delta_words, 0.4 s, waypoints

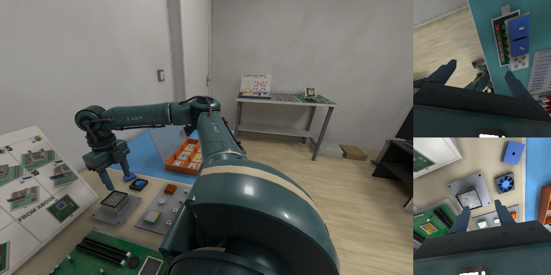R -284 344 398, 9 100 0, 36 -3 93, 56. L -233 302 -514, 0 100 0, -70 0 71, 110. Base. Head -74 26. Camera 443, 0 44 90, 100 0 0

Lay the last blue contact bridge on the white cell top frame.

R left 27 down 11 away 84 tipaway 1 cw 14 tipleft 4 L right 0 B500500500 E500500
